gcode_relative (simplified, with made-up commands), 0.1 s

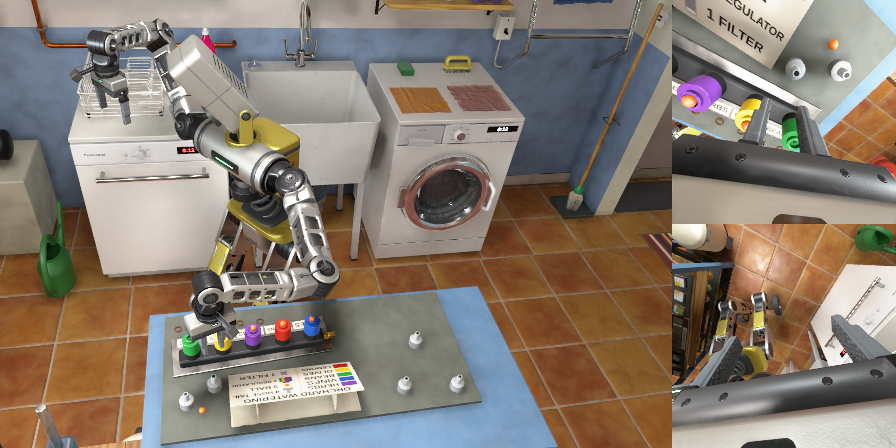R 251 -316 418, 0 0 -100, 0 -100 0, 110. L 467 358 143, 0 -1 -100, 95 -30 0, 32. Base. Camera 990 1098 1316, -60 -46 -65, -66 75 8

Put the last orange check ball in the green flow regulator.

T2 G91 G1 X18.6 Y11.2 Z-8.8
